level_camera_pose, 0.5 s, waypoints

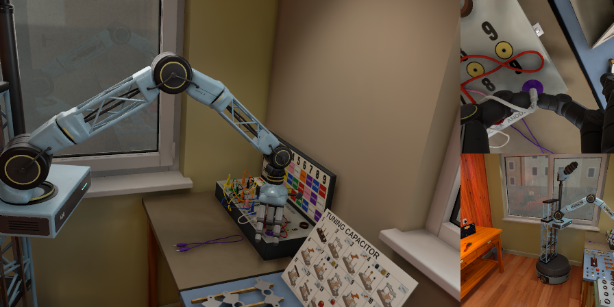R 209 763 1289, 2 99 -10, -23 -9 -97, 5, tips 0 -20 158, 30 100 174, 0 8 160, -30 106 172. Base. Camera 1631, 3 35 94, 100 -8 0
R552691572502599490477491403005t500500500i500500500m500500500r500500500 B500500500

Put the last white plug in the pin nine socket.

R558681575503599489468491406000t500515492i500497501m500479486r500502499
